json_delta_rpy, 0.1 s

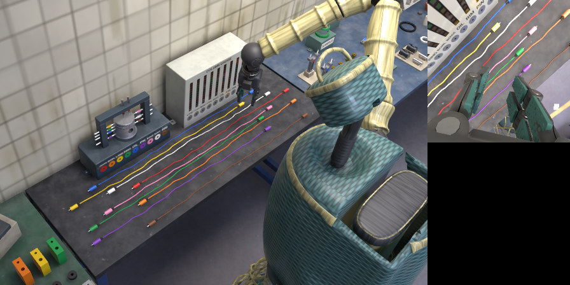R 586 -276 1010, 6 -12 -99, -89 -46 0, 42. Base. Camera -266 881 2312, 44 -51 -74, -70 -71 7

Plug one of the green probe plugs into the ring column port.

{"arm": {"position": {"x": -2.4, "y": -15.0, "z": -20.9}, "rotation": {"roll": 1.0, "pitch": 0.1, "yaw": -5.7}}}
